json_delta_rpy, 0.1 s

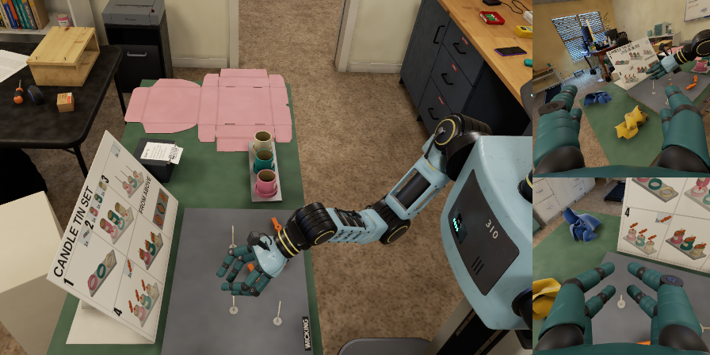R 583 -1 142, 79 26 -56, 31 -95 0, 16, tips 19 -16 131, 19 16 131, -19 16 131, -19 -16 131. L 381 309 286, 82 -55 -16, -58 -78 -24, 112, tips 19 66 131, 19 -66 131, -19 -66 131, -19 66 131. Base. Camera 557 478 920, -5 -71 -70, -100 3 5

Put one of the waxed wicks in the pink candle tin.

{"right": {"position": {"x": 0.0, "y": -0.9, "z": -6.8}}}
